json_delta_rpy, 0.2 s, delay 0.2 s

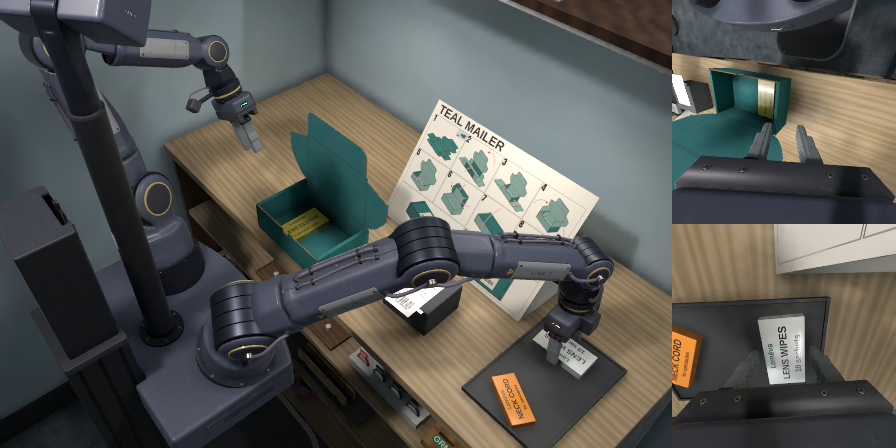R 557 -543 33, 1 -11 -99, 100 5 0, 71. L 339 196 184, 11 -40 -91, -2 91 -41, 34. Base. Camera -209 -795 1043, 44 55 -71, 78 -63 -1

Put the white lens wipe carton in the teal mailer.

{"right": {"position": {"x": -0.1, "y": 0.0, "z": -0.6}, "grip": 0.62}}
